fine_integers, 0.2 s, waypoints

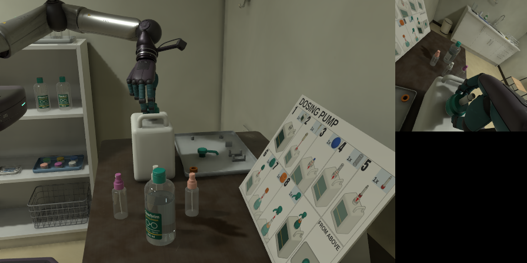R 538 14 196, 4 -6 -100, -18 -98 5, 39, tips 12 18 124, 26 72 127, 7 72 127, -10 43 56, -22 42 51. Base. Camera 597 -959 475, 7 94 -34, 100 -8 1
53797,1427,19602,30722,-2829,773,3917,1249,1763,12366,2577,7166,12718,687,7193,12735,-994,4281,5558,-2179,4174,5074,0,0,0

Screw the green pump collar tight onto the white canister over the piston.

53637,2034,19301,28455,-11954,864,2503,1410,3754,11971,2124,5082,12145,590,5275,12026,-974,4316,5570,-2120,4101,5098,1,-33,1
